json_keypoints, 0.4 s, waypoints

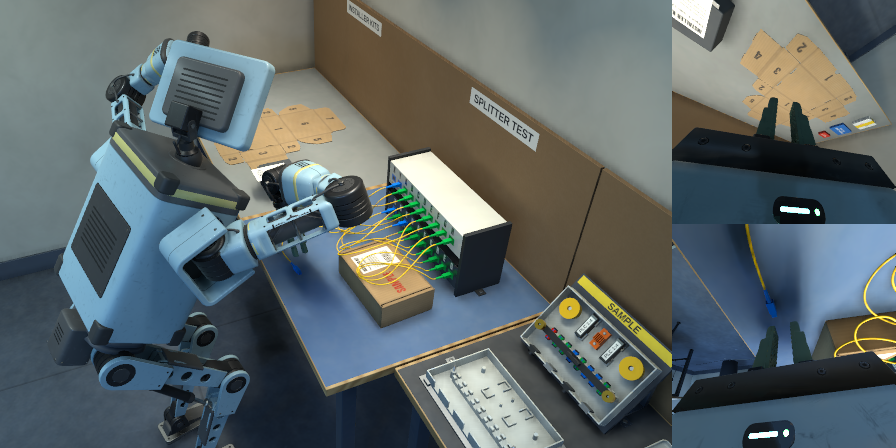R 356 -176 63, -2 -47 -88, 100 -3 0, 19. L 449 417 275, 37 11 -92, -29 96 0, 19. Base. Camera -317 -1294 1149, 46 65 -61, 81 -58 0
{"right": {"points": [358.1, -119.1, 169.0, 336.8, -174.9, 63.2, 375.5, -176.3, 63.1]}, "left": {"points": [404.2, 404.3, 385.5, 443.1, 436.0, 274.8, 454.4, 398.9, 275.0]}, "base": [0.0, 0.0, 0.000]}

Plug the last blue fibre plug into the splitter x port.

{"right": {"points": [342.1, -110.6, 151.9, 317.1, -167.1, 47.2, 355.6, -170.7, 47.1]}, "left": {"points": [404.5, 404.1, 386.1, 443.5, 435.8, 275.4, 454.8, 398.7, 275.5]}}
